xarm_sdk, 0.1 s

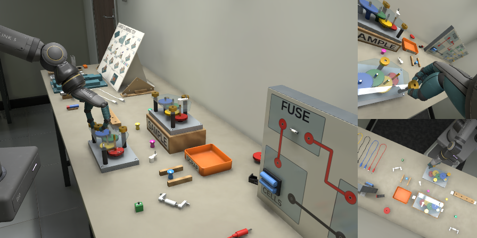R 403 44 930, 0 0 -100, 90 -43 0, 18, tips 12 23 104, 18 54 105, 3 53 105. Base. Camera 531 -839 1321, 10 91 -40, 99 -11 -1
arm.set_servo_cartesian([402.5, 43.5, 929.8, 179.9, -0.1, 64.2])
arm.set_gripper_position(191)
arm.move_thumb(12.3, 23.0, 104.4)
arm.move_index(18.4, 54.3, 105.4)
arm.move_middle(3.2, 53.0, 105.4)
base.move(0.0, 0.0, 0.0)

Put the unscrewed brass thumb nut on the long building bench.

arm.set_servo_cartesian([370.0, 96.9, 941.6, 179.9, -0.1, 67.0])
arm.set_gripper_position(29)
arm.move_thumb(14.3, 36.5, 100.5)
arm.move_index(17.6, 46.1, 102.9)
arm.move_middle(3.3, 49.3, 103.8)
base.move(0.1, 0.1, 0.0)
